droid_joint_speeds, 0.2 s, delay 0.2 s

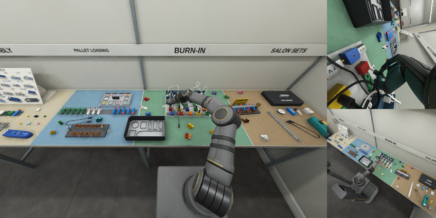R joints 29 64 49 72 -1 32 -111, 649 102 61, 51 0 -86, 0 100 0, 2, tips 15 29 91, 16 47 92, 6 38 52. Torso joints 548. Base. Head 0 48. Camera 19 159 698, 67 0 -74, 0 -100 0

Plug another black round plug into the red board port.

[0.43, 0.02, 0.35, 0.62, -0.03, -0.71, -0.49, 1.00, 0.000, 0.000, 0.000, 0.000, 0.000, 0.000, 0.000, 0.000, 0.000, 0.000, 0.000, 0.000, 0.00, 0.00, 0.00]
